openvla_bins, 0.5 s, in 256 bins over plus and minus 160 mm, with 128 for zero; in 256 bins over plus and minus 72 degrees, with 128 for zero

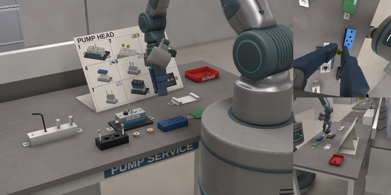R 55 -18 1480, 14 98 13, 35 8 -93, 15. Base. Camera 675, -3 -92 -39

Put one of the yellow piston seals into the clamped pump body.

66 151 125 128 118 124 25 128 128 128
